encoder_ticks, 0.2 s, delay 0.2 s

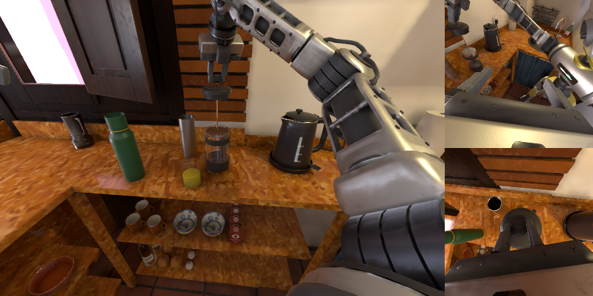R joints 121 52 -87 74 -102 99 42, 547 -399 354, 48 -22 -85, -41 -91 0, 30. L joints 90 31 -46 84 -41 90 -45, 381 45 395, -37 -82 -43, -89 44 -8, 110. Torso joints 418. Camera 108 -57 416, 66 -55 -50, -64 -77 0
3430,2635,1053,2885,890,3172,2524,30,3074,2405,1524,3007,1576,3075,1534,110,418

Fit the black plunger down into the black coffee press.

3361,2692,1043,2976,880,3113,2573,1,3076,2402,1523,3002,1576,3076,1533,110,417
